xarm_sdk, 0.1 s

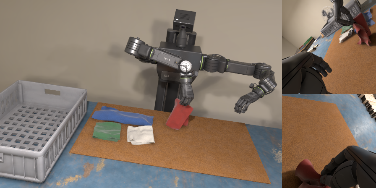R 449 57 146, -24 -14 -96, 85 46 -27, 0, tips 14 32 104, 19 43 106, 6 41 107, -11 38 102, -23 40 92. L 464 343 157, 15 -21 -97, -55 79 -26, 46, tips 12 -10 105, 17 -69 105, 3 -68 105, -11 -69 102, -23 -71 92. Base. Camera 1856 -92 807, -91 -6 -41, -11 99 10
right.set_servo_cartesian([449.2, 56.8, 146.5, -164.0, 0.3, 118.5])
right.set_gripper_position(0)
right.move_thumb(14.3, 32.2, 104.4)
right.move_index(19.1, 42.8, 105.6)
right.move_middle(6.0, 41.4, 106.6)
right.move_ring(-10.9, 38.0, 102.1)
right.move_little(-23.2, 40.0, 91.6)
left.set_servo_cartesian([464.4, 343.2, 156.9, -165.0, 0.0, -145.1])
left.set_gripper_position(489)
left.move_thumb(12.2, -9.6, 104.7)
left.move_index(17.4, -68.8, 105.0)
left.move_middle(3.0, -68.4, 105.1)
left.move_ring(-10.6, -68.7, 102.0)
left.move_little(-22.8, -71.0, 92.2)
base.move(0.0, 0.0, 0.0)

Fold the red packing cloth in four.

right.set_servo_cartesian([461.3, 64.3, 134.9, -162.4, 0.1, 122.6])
right.move_thumb(15.8, 58.0, 91.6)
right.move_index(15.5, 26.5, 97.5)
right.move_middle(4.6, 31.8, 101.2)
right.move_ring(-10.9, 37.9, 102.1)
right.move_little(-22.7, 40.5, 91.2)
left.set_servo_cartesian([464.4, 343.0, 157.0, -165.0, 0.0, -145.1])
left.set_gripper_position(488)
left.move_thumb(12.2, -9.7, 104.7)
left.move_index(17.3, -69.2, 105.2)
left.move_ring(-10.8, -68.1, 102.2)
left.move_little(-22.7, -71.0, 92.2)
